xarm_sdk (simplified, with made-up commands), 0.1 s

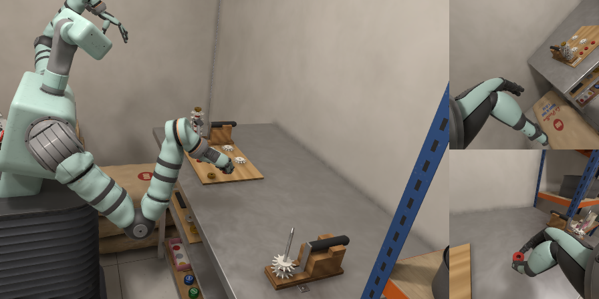R 579 -266 118, 50 37 -78, 59 -81 -1, 9, tips 13 24 104, 13 54 105, 5 37 55. L 330 454 374, 0 0 -100, -100 0 0, 81, tips 13 10 103, 18 -89 104, 3 -89 105. Base. Camera 175 -1086 619, 39 82 -43, 92 -38 11
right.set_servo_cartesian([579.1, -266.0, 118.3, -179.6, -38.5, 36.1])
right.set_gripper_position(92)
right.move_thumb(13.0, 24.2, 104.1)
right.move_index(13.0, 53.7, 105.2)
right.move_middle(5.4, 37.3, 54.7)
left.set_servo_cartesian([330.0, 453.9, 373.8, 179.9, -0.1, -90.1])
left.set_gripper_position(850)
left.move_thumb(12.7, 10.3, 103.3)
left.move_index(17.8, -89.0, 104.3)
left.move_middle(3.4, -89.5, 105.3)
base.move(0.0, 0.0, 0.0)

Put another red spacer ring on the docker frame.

right.set_servo_cartesian([576.0, -319.1, 131.7, -180.0, -38.0, 32.4])
right.set_gripper_position(0)
right.move_thumb(13.6, 31.7, 102.2)
right.move_index(13.9, 46.8, 103.3)
right.move_middle(5.4, 37.3, 54.4)
left.set_servo_cartesian([330.2, 453.8, 373.8, 179.9, 0.0, -90.1])
